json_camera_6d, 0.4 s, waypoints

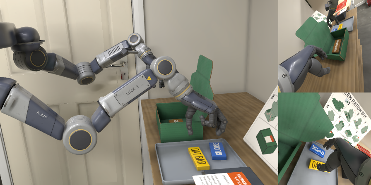R 201 118 809, 9 96 26, 98 -5 -17, 67, tips 15 6 124, 24 88 126, 6 87 125, -10 40 66, -21 39 59. L 83 -34 1163, 18 98 13, -63 1 78, 34, tips 15 -22 124, 24 -72 125, 7 -71 125, -10 -40 67, -21 -39 59. Base. Camera 1247, -6 -96 -27
{"right": {"position": [0.201, 0.118, 0.809], "rotation": [0.148, -0.276, 0.950, 0.985, -0.050, -0.168], "gripper": 0.067, "thumb": [0.015, 0.006, 0.124], "index": [0.024, 0.088, 0.126], "middle": [0.006, 0.087, 0.125], "ring": [-0.010, 0.040, 0.066], "little": [-0.021, 0.039, 0.059]}, "left": {"position": [0.083, -0.034, 1.163], "rotation": [-0.758, 0.222, -0.614, -0.628, 0.010, 0.778], "gripper": 0.034, "thumb": [0.015, -0.022, 0.124], "index": [0.024, -0.072, 0.125], "middle": [0.007, -0.071, 0.125], "ring": [-0.010, -0.040, 0.067], "little": [-0.021, -0.039, 0.059]}, "base": [0.000, 0.000, 0.000]}

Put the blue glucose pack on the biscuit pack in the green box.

{"right": {"position": [0.240, 0.128, 0.816], "rotation": [0.152, -0.275, 0.949, 0.983, -0.058, -0.174], "gripper": 0.067, "thumb": [0.015, 0.006, 0.124], "index": [0.024, 0.089, 0.126], "middle": [0.006, 0.087, 0.125], "ring": [-0.010, 0.040, 0.066], "little": [-0.021, 0.039, 0.060]}, "left": {"position": [0.082, -0.034, 1.163], "rotation": [-0.758, 0.222, -0.614, -0.628, 0.009, 0.778], "gripper": 0.034, "thumb": [0.014, -0.022, 0.124], "index": [0.024, -0.072, 0.125], "middle": [0.007, -0.072, 0.125], "ring": [-0.010, -0.040, 0.066], "little": [-0.021, -0.039, 0.059]}, "base": [0.000, 0.000, 0.000]}
